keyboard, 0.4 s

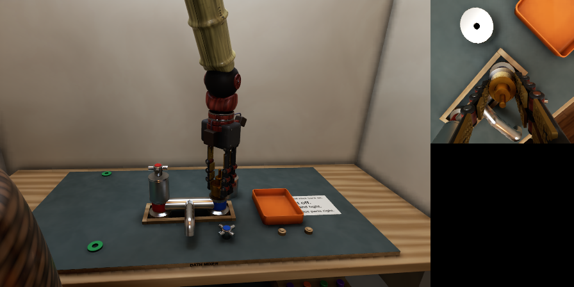R 19 349 629, 0 100 0, 76 0 -65, 41. Base. Camera 448, 1 34 94, 100 -3 0

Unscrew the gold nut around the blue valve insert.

> z12
